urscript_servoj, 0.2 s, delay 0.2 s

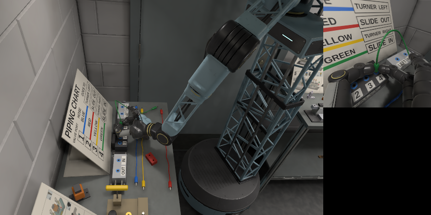R joints -29 96 -17 82 86 -49 89, 758 -68 70, 53 -75 -40, -81 -58 1, 6, tips 0 -18 157, 30 94 177, 0 12 160, -30 95 176. Torso joints 955. Camera 958 721 955, -34 -65 -68, -92 38 9
servoj([-0.5057, 1.6806, -0.2991, 1.4328, 1.5017, -0.8628, 1.5550])
rq_move(244)
set_thumb([0.000, -0.018, 0.157])
set_index([0.030, 0.094, 0.177])
set_middle([0.000, 0.012, 0.160])
set_ring([-0.030, 0.095, 0.176])
set_torso([0.955])

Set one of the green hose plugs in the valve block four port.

servoj([-0.5026, 1.6910, -0.2969, 1.4190, 1.5036, -0.8640, 1.5506])
rq_move(255)
set_thumb([0.000, 0.000, 0.147])
set_index([0.030, 0.097, 0.175])
set_middle([0.000, -0.015, 0.140])
set_ring([-0.030, 0.097, 0.175])
